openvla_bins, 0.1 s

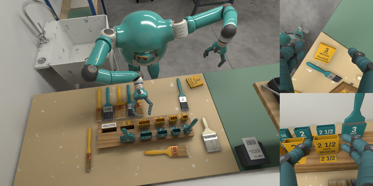R 17 120 937, 13 96 -26, -99 14 2, 61, tips 0 -39 146, 12 39 147, -12 40 147. L 480 -217 1039, 5 47 88, 62 68 -39, 92, tips 0 55 146, 12 -54 147, -12 -54 147. Base. Camera 1010, -5 -47 -88

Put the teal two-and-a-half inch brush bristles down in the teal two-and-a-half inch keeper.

121 124 129 146 156 128 86 128 130 128 128 125 128 128 125 128 128 128 128 128 128 128 187 128 128 128 128 128 128 128 128 128 128 128 128
